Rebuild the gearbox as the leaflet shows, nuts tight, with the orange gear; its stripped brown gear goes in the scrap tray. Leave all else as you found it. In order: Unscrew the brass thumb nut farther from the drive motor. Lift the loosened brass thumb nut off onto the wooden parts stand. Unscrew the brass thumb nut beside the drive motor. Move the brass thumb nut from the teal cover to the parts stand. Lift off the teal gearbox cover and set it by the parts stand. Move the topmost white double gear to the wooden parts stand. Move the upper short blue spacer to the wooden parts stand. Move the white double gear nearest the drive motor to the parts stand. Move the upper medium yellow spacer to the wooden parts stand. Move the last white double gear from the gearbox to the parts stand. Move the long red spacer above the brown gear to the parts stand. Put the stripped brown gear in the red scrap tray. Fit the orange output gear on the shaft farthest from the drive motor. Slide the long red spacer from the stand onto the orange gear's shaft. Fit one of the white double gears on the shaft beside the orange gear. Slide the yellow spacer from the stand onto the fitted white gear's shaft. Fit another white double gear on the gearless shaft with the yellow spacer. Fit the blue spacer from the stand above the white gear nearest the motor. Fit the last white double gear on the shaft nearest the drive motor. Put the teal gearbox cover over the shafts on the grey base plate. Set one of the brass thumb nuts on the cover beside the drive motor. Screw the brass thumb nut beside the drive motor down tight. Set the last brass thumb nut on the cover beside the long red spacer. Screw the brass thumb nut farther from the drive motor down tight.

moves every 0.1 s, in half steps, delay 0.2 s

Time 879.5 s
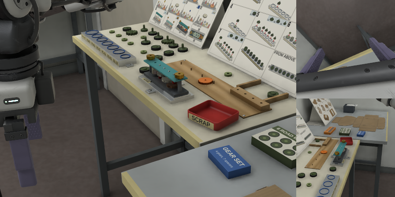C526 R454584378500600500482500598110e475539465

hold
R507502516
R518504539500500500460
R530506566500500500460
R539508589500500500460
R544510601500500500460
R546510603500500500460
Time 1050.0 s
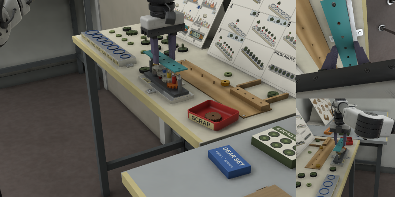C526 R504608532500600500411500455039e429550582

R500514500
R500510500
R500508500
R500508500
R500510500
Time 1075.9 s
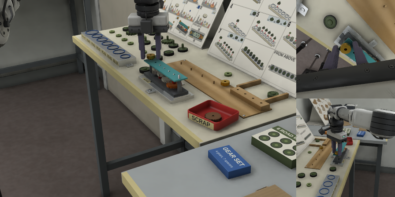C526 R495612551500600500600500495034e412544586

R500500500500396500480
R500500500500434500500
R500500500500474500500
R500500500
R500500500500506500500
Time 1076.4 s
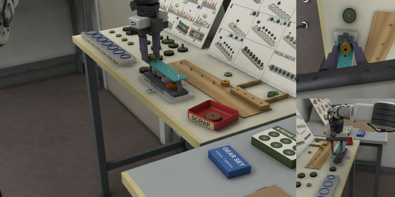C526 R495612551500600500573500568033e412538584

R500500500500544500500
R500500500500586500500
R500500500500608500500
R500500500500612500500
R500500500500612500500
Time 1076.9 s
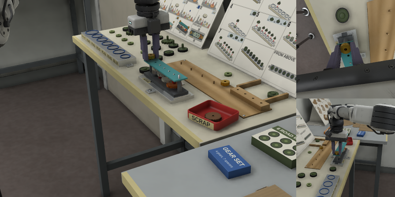C526 R495612551500600500594500534024e412540585

R500500500500612498500e498528508
R500500500500612498500
R500500500500610500500
R500500500500610500500
R500498500500612498500
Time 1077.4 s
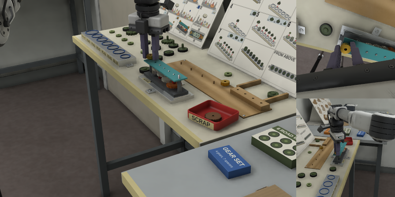C526 R495612551500600500578500437024e412546586

R500498500500612498500
R500500500500612498500
R502500500498612500500e501526504
R502500500498612500500
R500498500500610500500
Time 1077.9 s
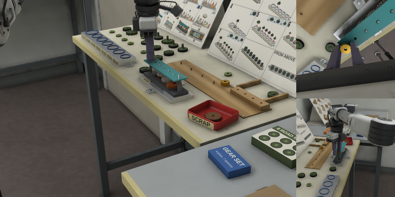C526 R495612551500600500487500401024e412551587

R500498500500610498500
R500500500500612498500
R500500500500612500500
R500500500500612500500
R500498500500612498500
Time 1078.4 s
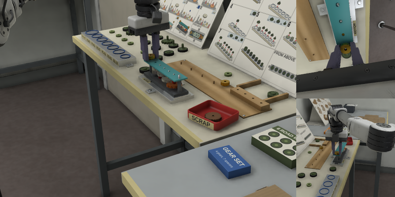C526 R495612551500600500409500459024e412556588

R500498500500612498500
R502498500500612500500
R502498500500612500500e504520501
R500500500499610498500
R500500500499610498500
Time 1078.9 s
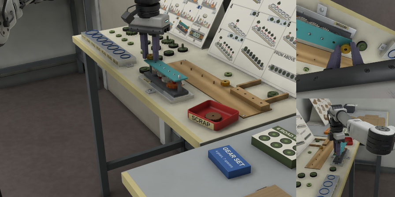C526 R495612551499600500417499556024e413559588

R500498502500612498500
R502498500500612500500
R500498500500604500500
R500498500500566498500
hold
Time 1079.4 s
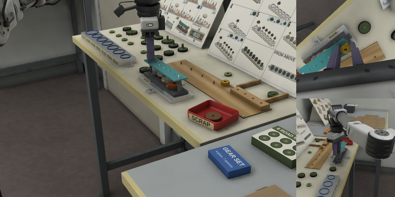C526 R495612551499600500504500600024e413562588

R500498500500504500500
hold
hold
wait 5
R500498502498500500510
R500498502498498500500
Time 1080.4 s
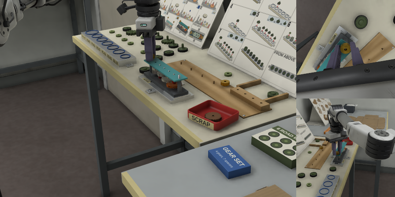C526 R495612551500600500524500597024e413563588

hold
R500498500500490500500
R500500498500454500500
R500500498500414500500
R500500500500394500500
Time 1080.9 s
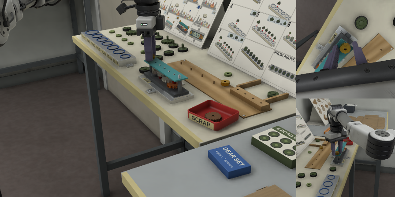C526 R495612551500600500509500600034e413563588

R500500500500390502500
R500500500500390502500e500494500
R500500500500388500500
R500500500500388500500
R500500500500390500500
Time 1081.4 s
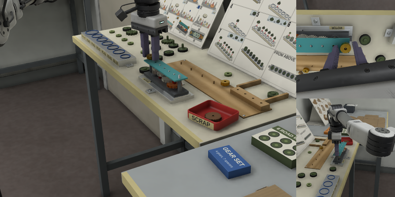C526 R495612551500600500428500570034e413560588

R500500500500390500500
R500500500500388500500
R500500500498388500500
R500500500498390500500e498494500
R500500500500390502500
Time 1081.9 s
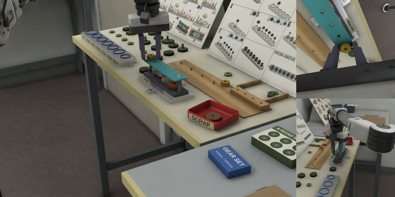C526 R495612551500600500403500475034e412557588

R500500500500390502500
R500500500500390500500
R500500500500388500500
R500500500500388500500
R500500500500390500500
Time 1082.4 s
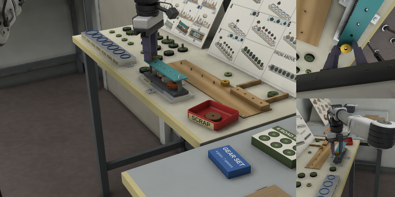C526 R495612551500600500480500402034e412552588

R500500500500390500500
R500500500500390500500e499486498
R500500500500390502500
R500500500500390502500
R500500500500388500500
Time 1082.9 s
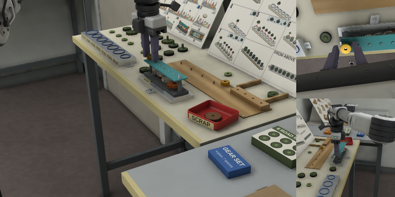C526 R495612551500600500565500424034e412548587

R500500500500388500500
R500500500500390500500
R500500500500390500500e499480494
R500500500500388500500
R498500500500396500481
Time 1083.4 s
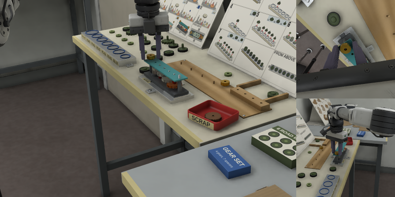C526 R495612551500600500599500515034e412542585

R500498500500434500500
R500500500500474502500
hold
R500500500500506500500
R500500500500544498500
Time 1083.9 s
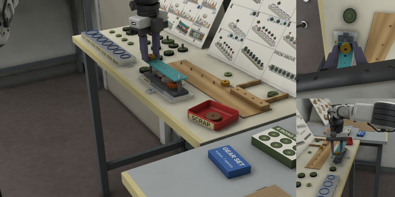C526 R495612551500600500572500569027e412537584

R500500500500586498500
R500500500500608500500
R500500500500610500500e500532510
R500500500500612500500
R500500500499612498500
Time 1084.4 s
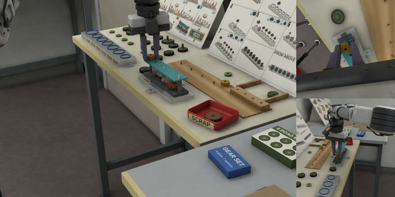C526 R495612551500600500599500514024e412541585

R500500500499612498500
R500500500500610498500
R500500500500610500500
R500500500500612500500
R500500500498612500500
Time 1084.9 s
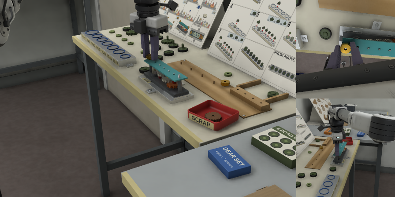C526 R495612551500600501564501423024e412547587

R500500500498612500500
R500500500498612500500e499524504
R500500500499612498500
R500500500499612498500
R500500500500610500500
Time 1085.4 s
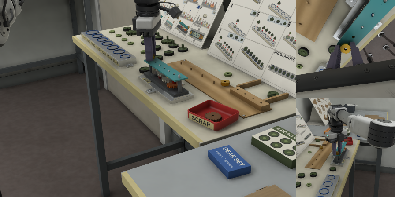C526 R495612551500600500468500405024e412552587

R500500500500610500500
R500500500500612500500
R500500500500612500500
R500500502500612500500
R500500502500612498500
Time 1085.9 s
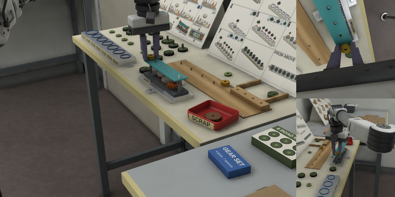C526 R495612551500600500402500478024e412557588

R500500500500612498500
R500500500500612498500e502516500
R502500500500612500500
R501500502500612498500
R500500500500612498500
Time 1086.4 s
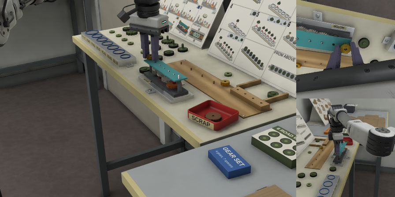C526 R495612551500600500430500572024e413560588

R498500500500612500500
R498500500500606500500
R500500502500570500500
hold
hold
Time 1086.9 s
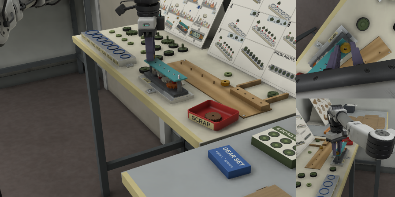C526 R495612551500600500518500598024e413563588

hold
R500500502500514500500
R500500502500526500500
R500500502500520500500
hold
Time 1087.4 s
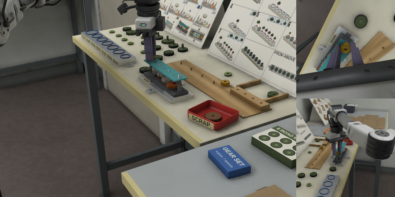C526 R495612551500600500529500596024e413563588

hold
R500500500500500500511
hold
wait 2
R502496500500498500500
R509478498500480500500
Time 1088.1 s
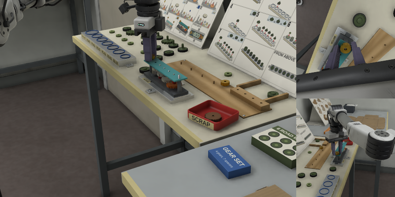C526 R495612551500600500535500594035e413563588

R520462492500458500500
R550466479500428500500e555476486
R580482465500406500500e584480476
R595496461500396500500e598486467
R595500461500394500500
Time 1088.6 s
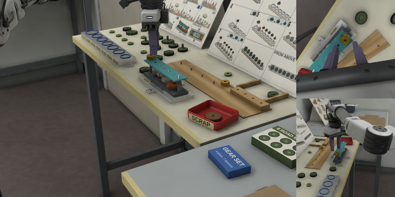C526 R500606549500600500506500600034e419559587

R595500461500394500500
R598500459500394500500
R598502459500392500500
R595506461500392500500
R586528465500394500500
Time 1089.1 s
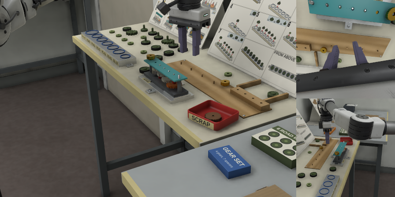C526 R525605538500600500421500562034e444555576

R575550470500396500500
R548566480502408499500
R523564491502426499500
R506542499500458498500
R501516502498484500500
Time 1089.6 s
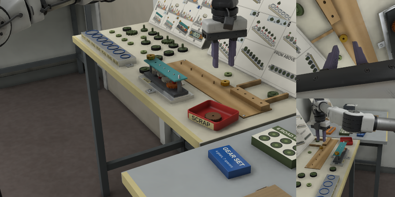C526 R546614529499600500404499473034e462557562

hold
hold
hold
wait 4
R500516498
R499528498502500499500
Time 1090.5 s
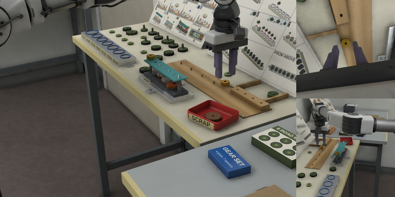C526 R546619529500600499411499455034e462560562

R499534498
R500528500500500500500
R500516500
hold
R500500502
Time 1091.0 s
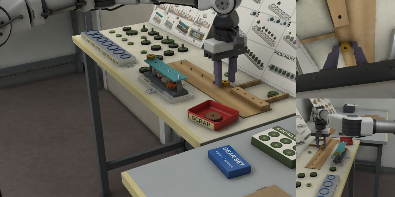C526 R546626529500600500411500455034e462563562

R500500502500500500480
hold
hold
hold
hold
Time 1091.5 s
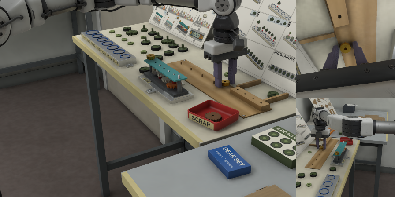C526 R546626529500600500411500455031e462563562

hold
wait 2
R502476500500496500500
R500450500500490500500
R495422497500476500500
R483410492500462500500
